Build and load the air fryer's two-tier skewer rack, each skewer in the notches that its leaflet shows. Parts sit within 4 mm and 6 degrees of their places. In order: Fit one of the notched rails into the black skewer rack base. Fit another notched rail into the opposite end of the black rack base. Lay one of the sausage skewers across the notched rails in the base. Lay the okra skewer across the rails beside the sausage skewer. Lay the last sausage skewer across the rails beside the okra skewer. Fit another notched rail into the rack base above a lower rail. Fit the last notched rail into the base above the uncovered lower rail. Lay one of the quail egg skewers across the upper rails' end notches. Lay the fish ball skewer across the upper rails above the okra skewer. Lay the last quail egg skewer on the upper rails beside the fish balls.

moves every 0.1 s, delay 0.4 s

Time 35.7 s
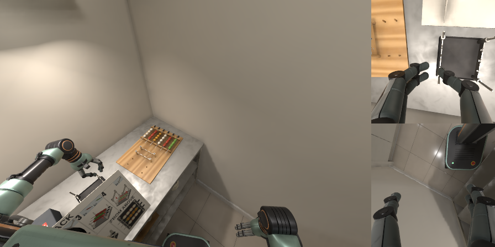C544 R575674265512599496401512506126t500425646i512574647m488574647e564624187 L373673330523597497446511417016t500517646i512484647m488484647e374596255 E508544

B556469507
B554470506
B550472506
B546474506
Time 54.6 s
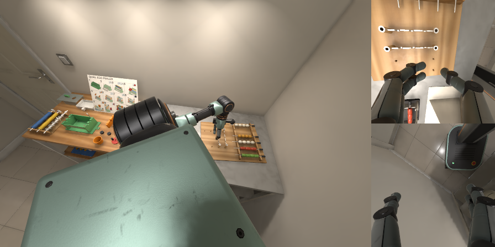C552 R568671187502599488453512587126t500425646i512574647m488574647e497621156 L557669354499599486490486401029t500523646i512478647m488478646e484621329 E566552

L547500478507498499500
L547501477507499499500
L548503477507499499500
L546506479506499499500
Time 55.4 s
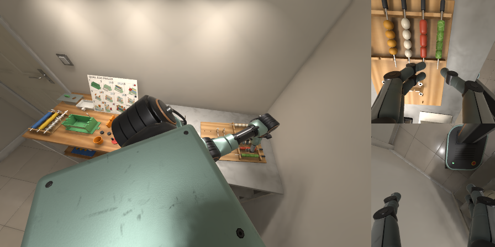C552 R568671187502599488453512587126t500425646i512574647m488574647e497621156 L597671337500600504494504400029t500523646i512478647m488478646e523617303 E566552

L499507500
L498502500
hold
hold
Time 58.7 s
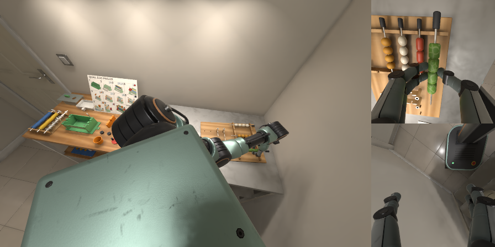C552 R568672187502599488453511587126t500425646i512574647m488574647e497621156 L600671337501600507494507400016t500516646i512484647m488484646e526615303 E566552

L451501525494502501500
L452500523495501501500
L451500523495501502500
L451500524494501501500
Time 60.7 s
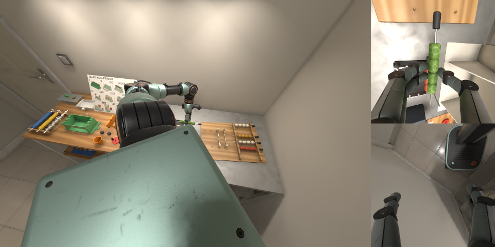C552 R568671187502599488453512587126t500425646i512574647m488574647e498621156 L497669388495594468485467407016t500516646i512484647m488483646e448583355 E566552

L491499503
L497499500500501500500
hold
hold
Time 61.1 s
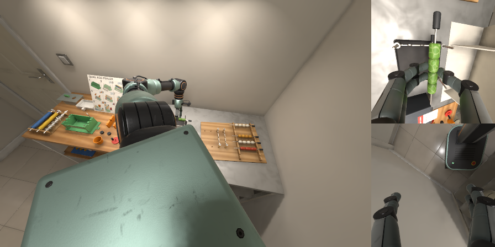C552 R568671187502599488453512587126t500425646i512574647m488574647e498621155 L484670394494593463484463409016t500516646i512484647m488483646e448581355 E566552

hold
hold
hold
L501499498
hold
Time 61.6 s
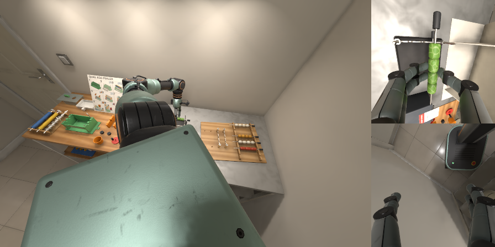C552 R568671187502599488453512587126t500425646i512574647m488574647e498621156 L483670394493593463484462409016t500516646i512484647m488483646e448581355 E566552

L500498498
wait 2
L497507500500499500500
L493517501
L491528500500498499500
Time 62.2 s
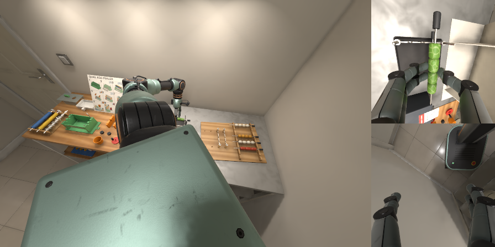C552 R568671187502599488453512587126t500425646i512574647m488574647e498621156 L483670394493593463484462409016t500516646i512484647m488483646e447581355 E566552

L491534501
L494537500
L499534499
L501526499
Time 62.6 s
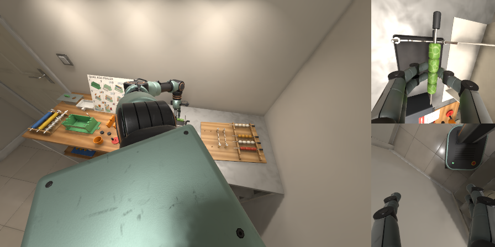C552 R568671187502599488453512587126t500425646i512574647m488574647e498621156 L481677394495593463485462409016t500516646i512484647m488483646e450588353 E566552

L501517499
L500508499
L499501499
hold
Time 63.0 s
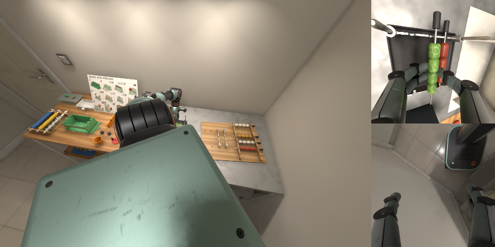C552 R568671187502599488453512587126t500425646i512574647m488574647e498621156 L479691394496592462486462409016t500516646i512484647m488483646e462600350 E566552

hold
Lt500492497i500507497m500507498
Lt500497499i500502499m500502499
Lt500501500i500499500m500499500
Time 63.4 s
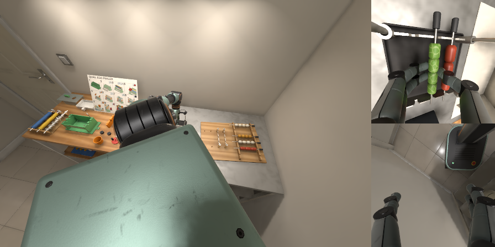C552 R568671187502599488453512587126t500425646i512574647m488574647e498621156 L479694395495593463485462409015t500516646i512484647m488484646e464601350 E566552

Lt500502500i500498500m500498500
Lt500503500i500496500m500496500
hold
Li500498500m500498500
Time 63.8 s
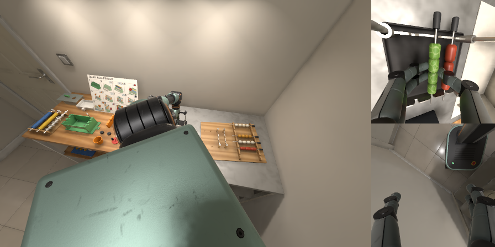C552 R568671187502599488453512587126t500425646i512574647m488574647e497621156 L479694395495593463485462408017t500517646i512484647m488483646e464601350 E566552

Lt500502500m500501500
Lm500501500
hold
L500497499
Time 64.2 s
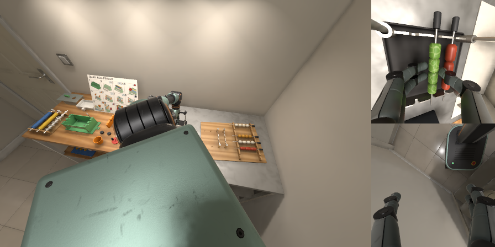C552 R568671187502599488453512587126t500425646i512574647m488574647e498621156 L479694395495593463485462408023t500520646i512480647m488480646e464601350 E566552

L500490502
L500481505
L500469504
L501459501t500502499i500498500m500497500
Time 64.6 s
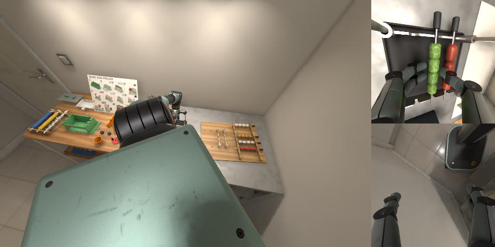C552 R568671187502599488453512587126t500425646i512574647m488574647e498621156 L479694395495593463485462408024t500521646i512480647m488481646e464601350 E566552

L506453497501499499500
L514455492502499499500i500498500
L529469484504499499500t500501500
L543485478506499499500
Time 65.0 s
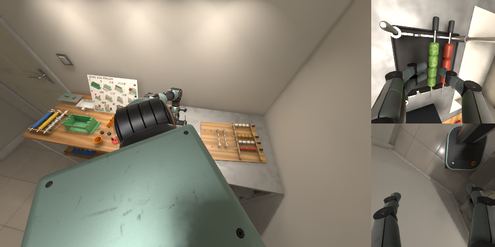C552 R568671187502599488453512587126t500425646i512574647m488574647e498621156 L480682397495593463485463408025t500522646i512480647m488480646e454593352 E566552

L548495477507499499500
L549498478507499499500
L549499477507498499500
L549499477508498498500
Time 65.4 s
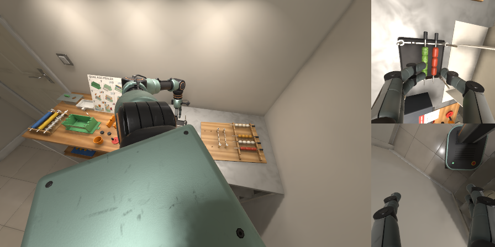C552 R568671187502599488453512587126t500425646i512574647m488574647e498621156 L492669391496595470486469406029t500524645i512478647m488478646e447578356 E566552

L547499477508499498500
L547500477508499499500
L549500477508499499500
L550499477508499499500
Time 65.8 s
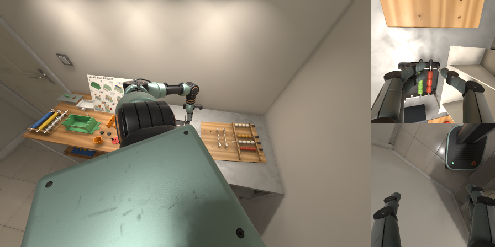C552 R568671187502599488453512587126t500425646i512574647m488574647e497621156 L510669383497598479488479403029t500524645i512478647m488478646e450590352 E566552

L548499477508499500500
L547499477508499499500
L547500477509499499500
L547500477509499499500
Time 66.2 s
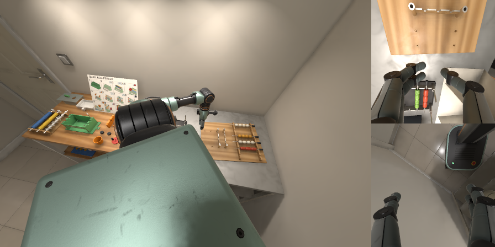C552 R568671187502599488453512587126t500425646i512574647m488574647e498621156 L532669374499600491489491401029t500524645i512478647m488478646e464609342 E566552

L548499477508499499500
L547499478508499500500
L548500477509499499500
L547500477509499499500
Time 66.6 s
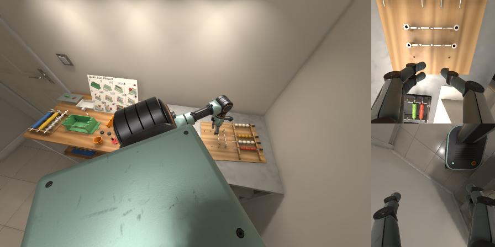C552 R568671187502599488453512587126t500425646i512574647m488574647e497621156 L556669364500600504491504400029t500524645i512478647m488478646e485622327 E566552

L547500477509499499500
L547500478508499499500
L547504478508499499500
L544508479508499499500
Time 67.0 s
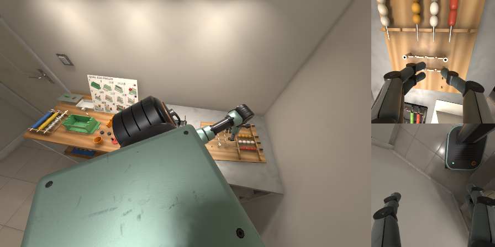C552 R568671187502599488453512587126t500425646i512574647m488574647e497621156 L574670356501599515493515401029t500524645i512478647m488478646e506624311 E566552

L537516482507500499500
L527522487505500499500
L514521493
L504516498
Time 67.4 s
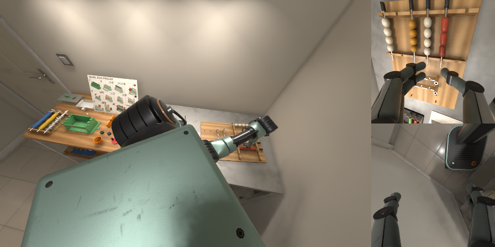C552 R568671187502599488453512587126t500425646i512574647m488574647e497621156 L596671347501596526494526404029t500524645i512478647m488478646e524618300 E566552

L499507500500500499500
hold
hold
L499500500
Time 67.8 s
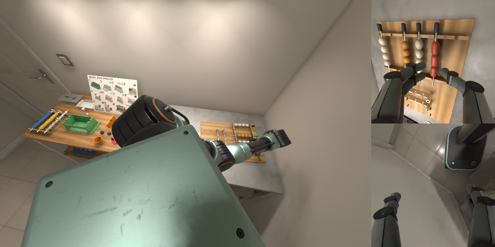C552 R568671187502599488453511587126t500425646i512574647m488574647e496621156 L606680342501595532495532405029t500524645i512478647m488478646e530612298 E566552

hold
hold
hold
hold
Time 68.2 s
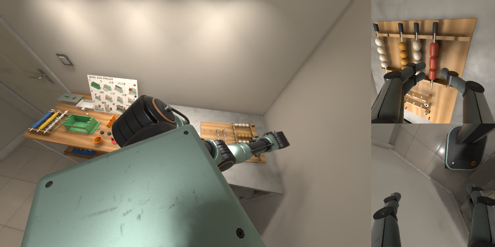C552 R568671187502599488453511587126t500425646i512574647m488574647e497621156 L606681342501595532495532405029t500524645i512478647m488478646e531612298 E566552

L498499500
L497499501
hold
hold
hold
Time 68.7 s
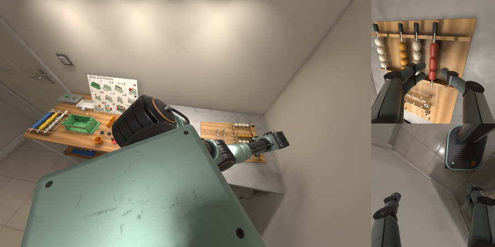C552 R568671187502599488453511587126t500425646i512574647m488574647e497621156 L606681342502595532495532405029t500524645i512478647m488478646e530613298 E566552

L499505505
L499513510
L498519511
L499521508t500496500i500505500m500504500
L499518503t500495500m500505500
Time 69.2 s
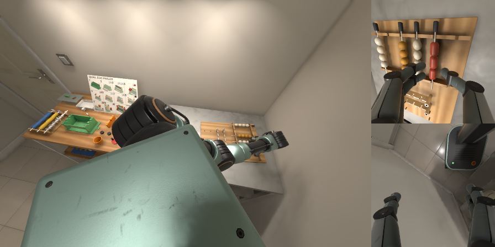C552 R568671187502599488453511587126t500425646i512574647m488574647e497621156 L606681342502595532495532405029t500524645i512478647m488478646e530612299 E566552

L499513500i500505500
L499506499t500495500i500506500m500505500
L499500500t500501500i500506500m500505500
Li500503500m500505500
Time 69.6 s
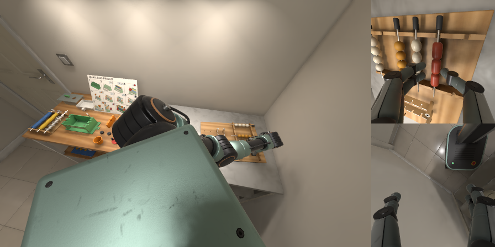C552 R568671187502599488453512587126t500425646i512574647m488574647e497621156 L606691346501595532495532405024t500521645i512481647m488480647e534608303 E566552

Lt500497499i500502499m500501500
Lt500491498i500504498m500502499
Lt500487496i500506497m500504498
L499498500t500487496i500508497m500507497
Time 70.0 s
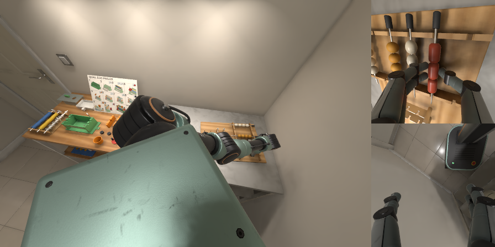C552 R568671187502599488453511587126t500425646i512574647m488574647e497621156 L606693346502595532495532406019t500520646i512484647m488484647e535608304 E566552

L499491500i500509497m500508497
L499481500i500510497
L499470500t500489496
L497461500
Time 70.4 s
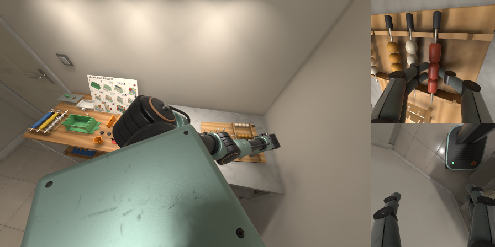C552 R568671187502599488453511587126t500425646i512574647m488574647e497621156 L606693346501595532495532405017t500518645i512484647m488484647e534608304 E566552

L489457504499500500500
L479458509497501500500
L467469516495501501500
L457483521494501501500
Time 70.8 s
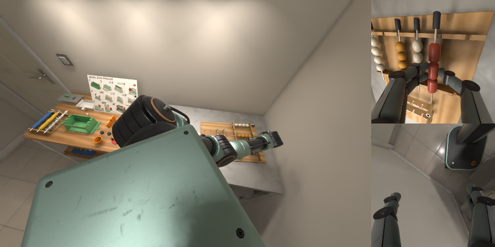C552 R568671187502599488453511587126t500425646i512574647m488574647e497621156 L605681346502595532495532405016t500518645i512485647m488484646e530612301 E566552

L453494524493501501500
L452498524493501501500
L452500524493501502500
L451500523493501502500
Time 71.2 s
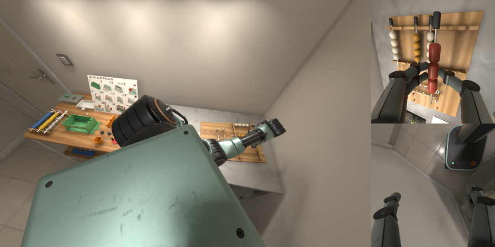C552 R568672187502599488453511587126t500425646i512574647m488574647e497621156 L595668351502596527494527404016t500518645i512485647m488484646e518620305 E566552

L452500522493501501500
L451500523493501501500
L452500523493501501500
L452500523493501501500
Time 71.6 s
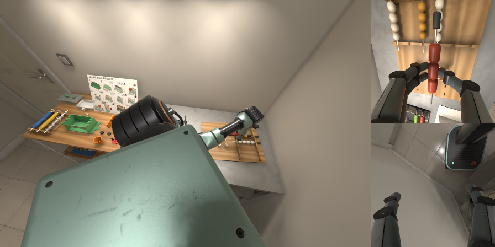C552 R568671187502599488453511587126t500425646i512574647m488574647e497621156 L572668362501599516491516402016t500518645i512485647m488484646e501623318 E566552

L453500522493501501500
L452499522492501501500
L452499522492501501500
L452500522493501500500
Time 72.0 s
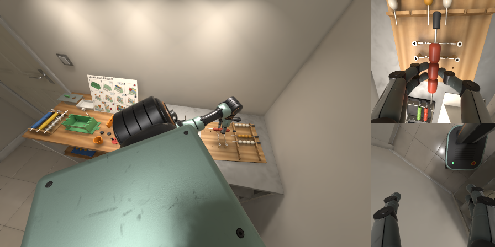C552 R568671187502599488453511587126t500425646i512574647m488574647e497621156 L553668371500600507489506401016t500518645i512485647m488484646e480618333 E566552

L452500522493502500500
L453499522493502501500
L453499522493501501500
L452500522493501501500
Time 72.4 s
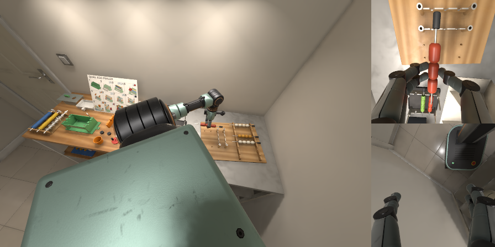C552 R568671187502599488453512587126t500425646i512574647m488574647e497621156 L532669380498600495488495401016t500518645i512485647m488484646e461604346 E566552

L453500521493501501500
L454499521493501501500
L457499520494501501500
L463499516495501501500
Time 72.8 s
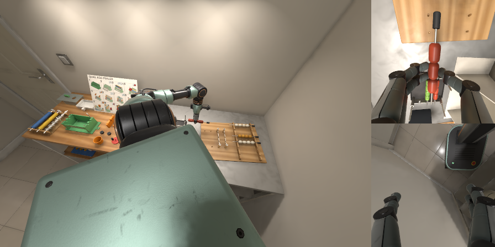C552 R568671187502599488453512587126t500425646i512574647m488574647e498621156 L511669391497599485485484402016t500518645i512485647m488484646e451589353 E566552

L470499512496501501500
L479499508497501501500
L490499503
L497499500
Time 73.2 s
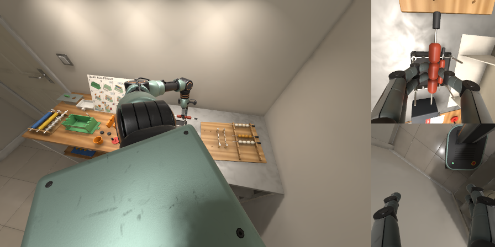C552 R568671187502599488453512587126t500425646i512574647m488574647e498621156 L492670399496597475484475405016t500518645i512485647m488484646e450583355 E566552

hold
hold
hold
hold
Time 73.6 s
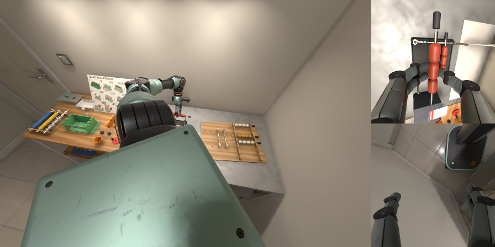C552 R568671187502599488453512587126t500425646i512574647m488574647e498621155 L484670403495596471484471406016t500518645i512485647m488484646e450583356 E566552

L501499498
hold
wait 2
L497507499500500499500
L493516500500499499500
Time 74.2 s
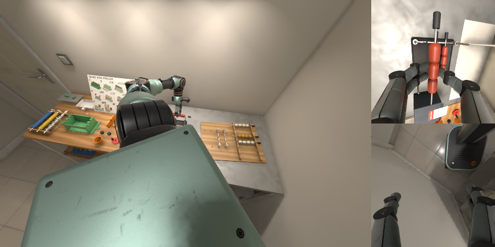C552 R568671187502599488453512587126t500425646i512574647m488574647e498621156 L485670403495596471484471406016t500518645i512485647m488484646e451584356 E566552

L491526502500499499500
L490534502500499499500
L494538500500499499500
L498535500
L500527498
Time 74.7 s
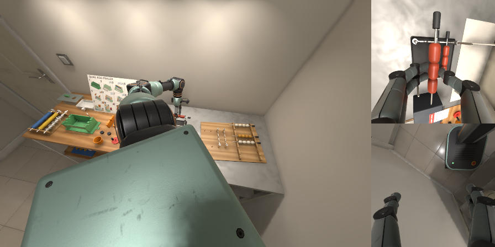C552 R568671187502599488453512587126t500425646i512574647m488574647e498621156 L482677403496596471484471406016t500518645i512485647m488484646e454589354 E566552

L501516499
L500507499
hold
hold
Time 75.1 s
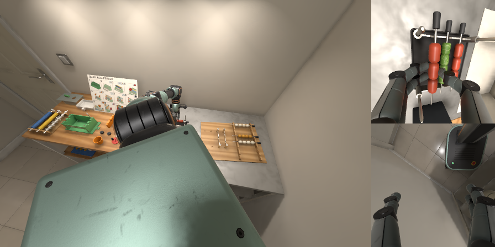C552 R568671187502599488453512587126t500425646i512574647m488574647e498621155 L481692403498595470485470406016t500518645i512485647m488484646e467598352 E566552

L499499499
Lt500492497i500507497m500506498
Lt500497499i500502499m500502499
Lt500501500i500499500m500499500
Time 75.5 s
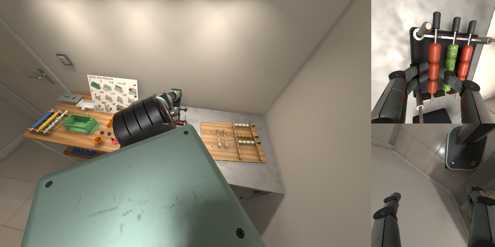C552 R568671187502599488453512587126t500425646i512574647m488574647e497621156 L481694404497596471484471406016t500518645i512485647m488485646e470599352 E566552

Lt500502500i500498500m500498500
Lt500503500i500497500m500496500
Li500497500m500497500
hold
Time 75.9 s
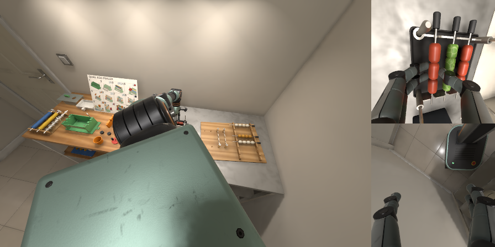C552 R568671187502599488453512587126t500425646i512574647m488574647e497621156 L481694404497596471485471406019t500519646i512484647m488484646e470599352 E566552

Li500497500
hold
Li500499500
L500497499
